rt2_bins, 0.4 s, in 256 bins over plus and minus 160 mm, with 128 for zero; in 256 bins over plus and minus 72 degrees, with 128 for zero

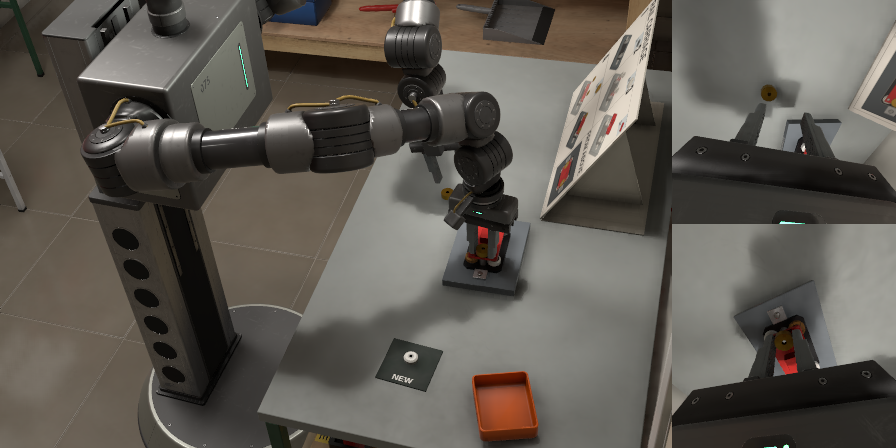R 625 -58 64, 0 0 -100, -99 13 0, 24. L 522 118 69, 26 -4 -97, 97 -3 26, 50. Base. Camera 909 -1240 1268, -32 66 -68, 93 34 -10

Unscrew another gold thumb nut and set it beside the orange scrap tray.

0 128 128 128 128 128 128 218 137 122 141 152 109 73 140 128 128 128
